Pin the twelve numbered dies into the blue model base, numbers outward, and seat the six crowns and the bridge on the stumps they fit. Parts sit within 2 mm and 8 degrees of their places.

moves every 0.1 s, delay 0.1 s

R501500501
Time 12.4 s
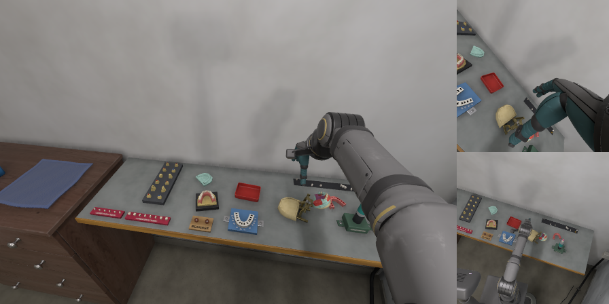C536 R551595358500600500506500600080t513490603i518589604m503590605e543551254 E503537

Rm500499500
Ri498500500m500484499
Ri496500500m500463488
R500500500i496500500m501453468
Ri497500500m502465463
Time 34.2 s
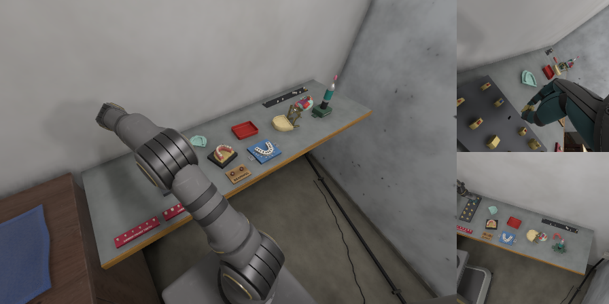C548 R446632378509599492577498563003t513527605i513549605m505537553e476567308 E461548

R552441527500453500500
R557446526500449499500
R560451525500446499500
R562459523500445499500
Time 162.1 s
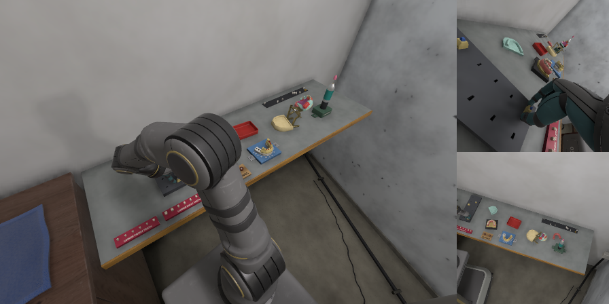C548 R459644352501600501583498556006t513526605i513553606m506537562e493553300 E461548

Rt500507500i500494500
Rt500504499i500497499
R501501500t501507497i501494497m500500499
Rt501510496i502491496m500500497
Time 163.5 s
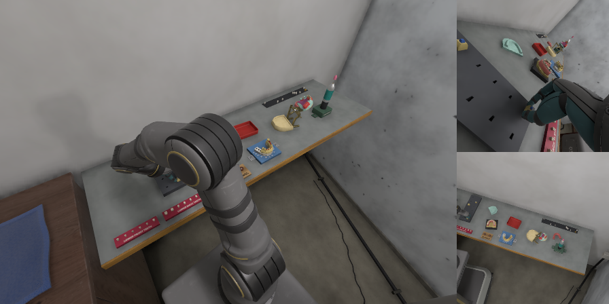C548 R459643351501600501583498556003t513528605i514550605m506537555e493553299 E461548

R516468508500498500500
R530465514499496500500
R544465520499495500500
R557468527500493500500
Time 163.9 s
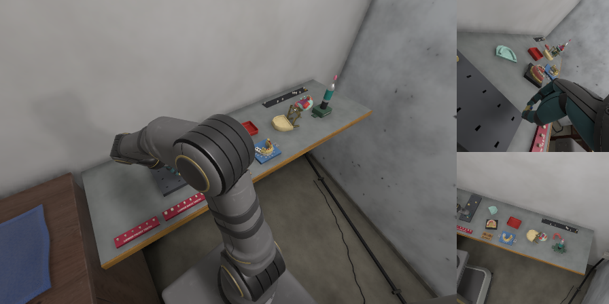C548 R464633354501600501582499558003t513528605i514550605m506537554e500549293 E461548

R567471531500492500500
R573477534500491500500
R576482535500491500500
R577489535500490499500
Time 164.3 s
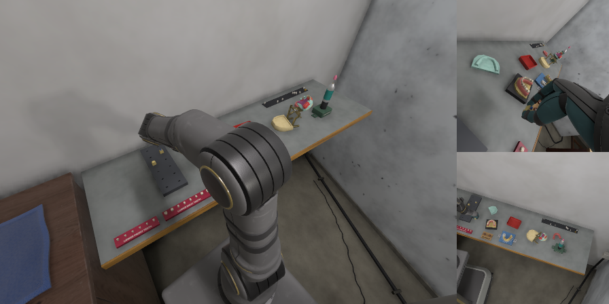C548 R481625362500600501577499564003t513528605i514550605m506537553e507547286 E461548

R578494536500490499500
R578501536500490499500
R577508535501490500500
R574514534501491500500
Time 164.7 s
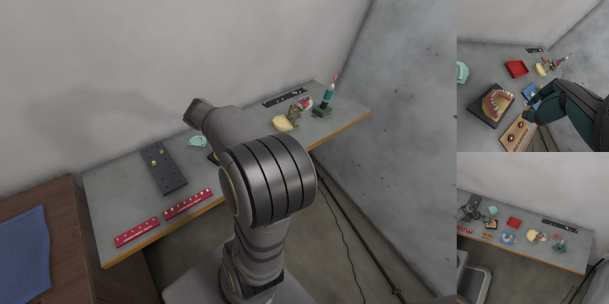C548 R508623374501600500569499572003t513528605i514550605m506537553e512547284 E461548

R568520531501492500500
R556525526501493499500
R543529520500495499500
R527529513
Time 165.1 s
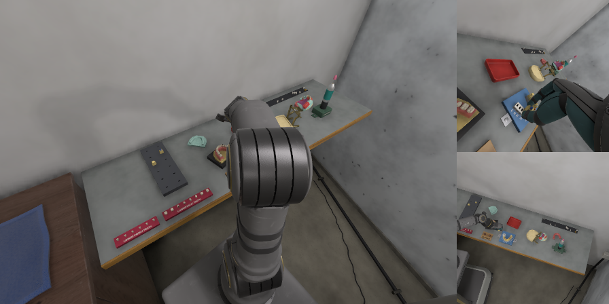C548 R521631385500600501564499577003t513528605i514550605m506537553e507550292 E461548

R514527507500498500500
R506521503
R501515501
R500509501
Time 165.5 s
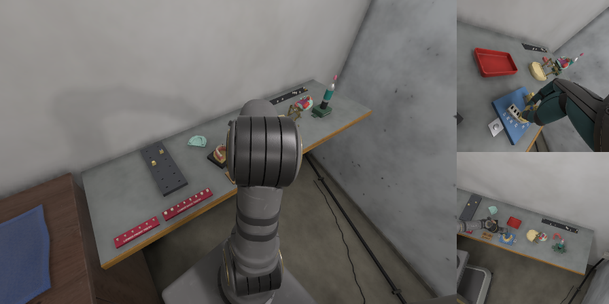C548 R528639388501600501561499579003t513528605i514550605m506537553e507552298 E461548

hold
hold
hold
hold
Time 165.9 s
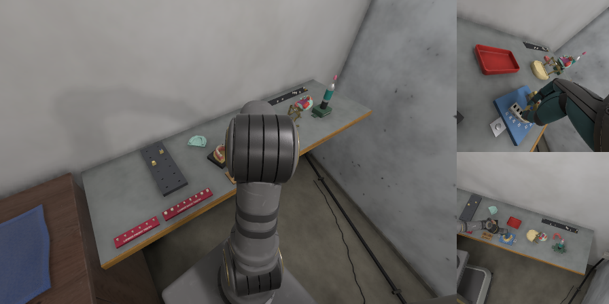C548 R528641388501600501561499579003t513528605i514550605m506537553e507552300 E461548

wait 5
R499502500500499500500t502509498m500501499
R499504500
R500505500
R501505500
R501504500
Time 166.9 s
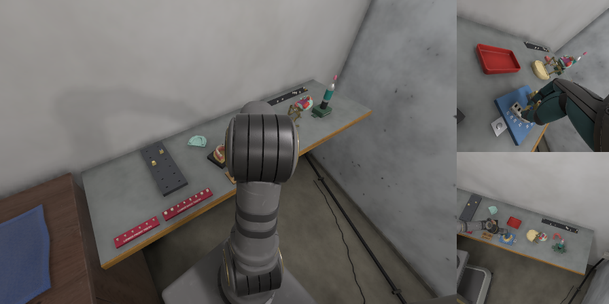C548 R528642388501600501561499580003t513528605i514550605m506538553e507552300 E461548

R500504500
hold
hold
R500501501
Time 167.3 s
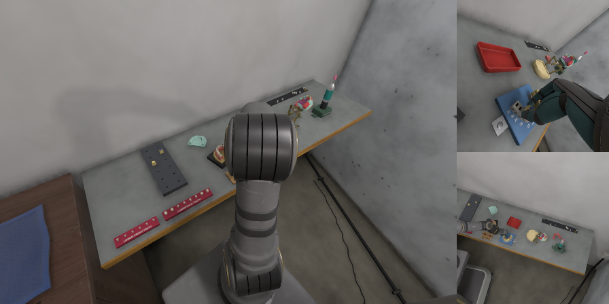C548 R528643388501600501560499580003t513528605i514550605m506538553e507552301 E461548

R500502501
R500504501
R500505501
R500505500
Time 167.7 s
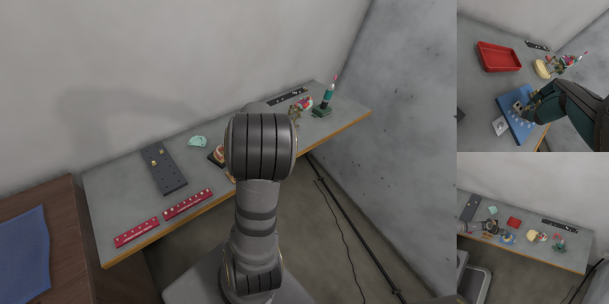C548 R528644388501600501560499580003t513528605i514550605m506538553e507553301 E461548

R500505500
hold
hold
hold
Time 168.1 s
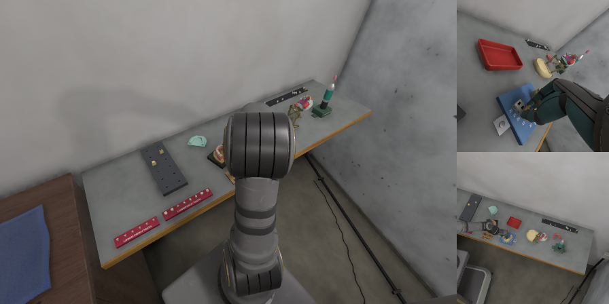C548 R528645388501600501560499580003t513528605i514550605m506538553e506553302 E461548

hold
Rt500505499i500496499
Rt500499500i500499500
Ri500501500
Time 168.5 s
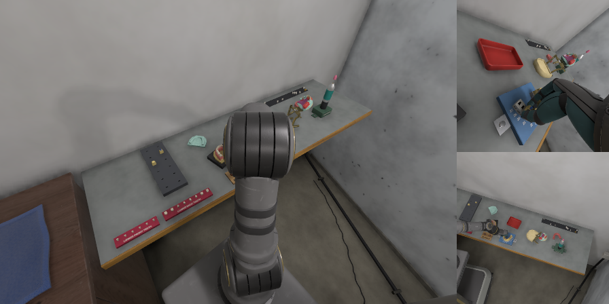C548 R528646388501600501560499580004t513528605i513551605m506538553e506553302 E461548

Rt500498500i500501500
Rt500498500i500502500
Rt500497500i500503500
Rt500495500i500505500m500498503
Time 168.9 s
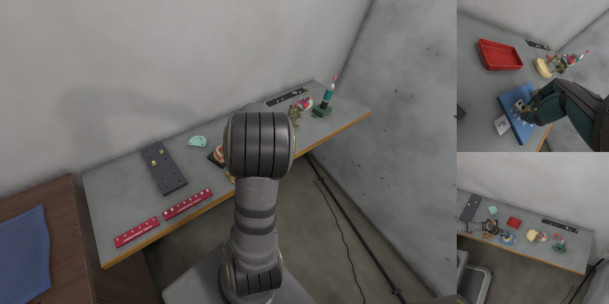C548 R528646388501600501560499580007t513525605i513553605m506538553e506553302 E461548

Rt500497500i500503500m500498506
Rt500498499m500499507
Rt500500499
Ri499500500m499501504
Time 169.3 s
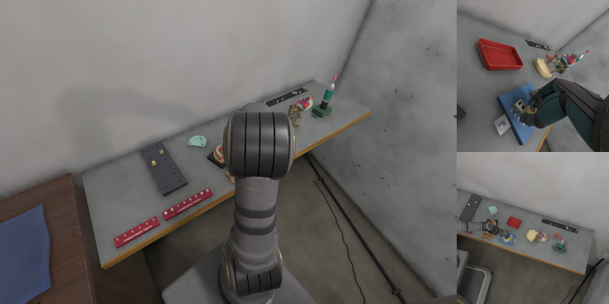C548 R528646388501600501560499580012t513522605i513556605m506536559e506553302 E461548

Rm500500502
Rm500500502
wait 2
R500497501
R499493501
R498486500
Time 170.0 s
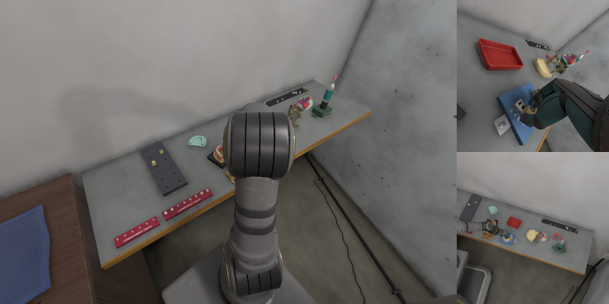C548 R528646388501600501560499580012t513522604i513557605m506536562e506553302 E461548

R495480500
R486474498500501500500
R473471496500503500500
R455470493500504500500
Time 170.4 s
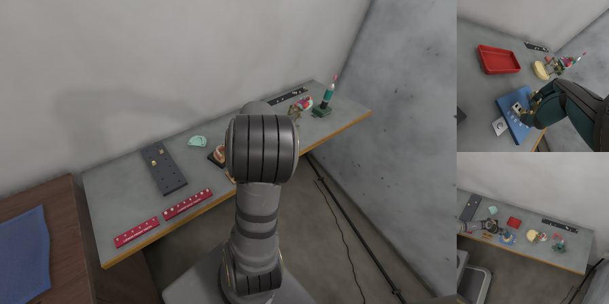C548 R527641388501600501561499580012t513522604i513557605m506536562e507552299 E461548

R440471491500506500500
R429475490500507500500
R422479489500508500500
R418483488500508500500
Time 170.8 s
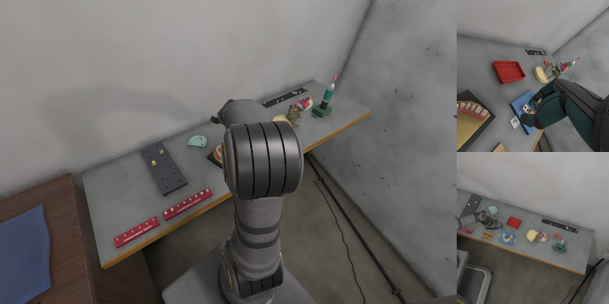C548 R511632386501600501565499576012t513522604i513557605m506536562e506551294 E461548

R416487487500508500500
R415492487500508500500
R415496487499508500500
R415501487499508500500
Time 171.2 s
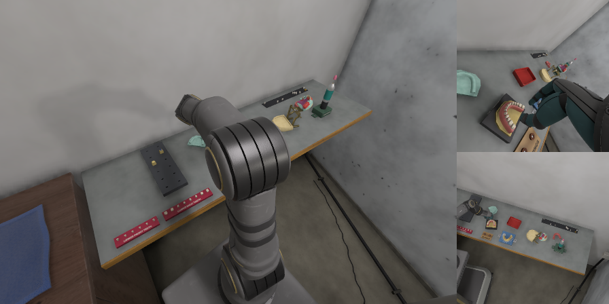C548 R491624379501600502571498570012t513522604i513557605m506536562e506548292 E461548

R415506487499508500500
R416511487500508500500
R417515487500507500500
R419519487500507501500
